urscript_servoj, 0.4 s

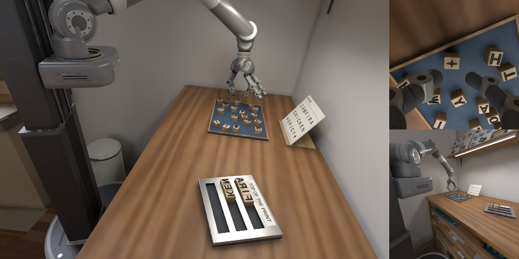R joints -28 60 -25 72 8 61 31, 728 143 81, 3 -4 -100, 68 -73 5, 30, tips 0 -28 176, 30 124 157, 0 25 179, -30 123 158. Torso joints 867. Base. Camera 282 -809 484, 19 83 -53, 98 -20 5
servoj([-0.4847, 1.0552, -0.4396, 1.2505, 0.1402, 1.0596, 0.5334])
rq_move(205)
set_thumb([0.000, -0.028, 0.176])
set_index([0.030, 0.124, 0.157])
set_middle([0.000, 0.025, 0.179])
set_ring([-0.030, 0.123, 0.158])
set_torso([0.867])
set_base([0.000, 0.000, 0.0000])

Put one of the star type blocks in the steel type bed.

servoj([-0.4853, 1.0873, -0.4328, 1.2295, 0.1570, 1.0370, 0.5557])
set_thumb([0.000, -0.027, 0.176])
set_index([0.030, 0.125, 0.158])
set_middle([0.000, 0.026, 0.179])
set_ring([-0.030, 0.125, 0.157])
set_base([0.000, 0.000, 0.0004])
